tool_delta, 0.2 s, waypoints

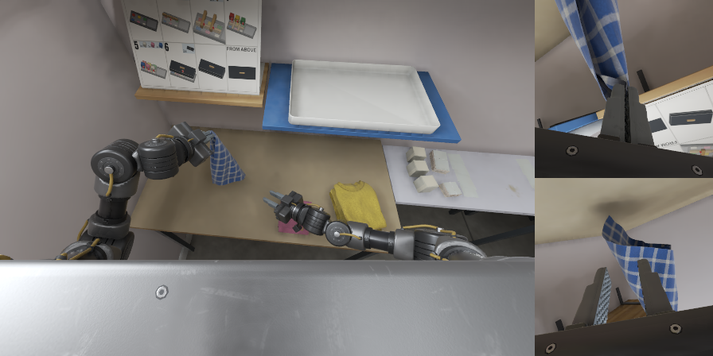R 8 721 331, -73 36 58, -64 -8 -76, 30. L -181 482 429, 28 53 80, -64 -52 57, 2. Base. Head 0 60. Camera 1620, 0 87 50, 100 0 0

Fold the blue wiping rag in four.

R499500499 L499500499500500500503 B500500500 E500499
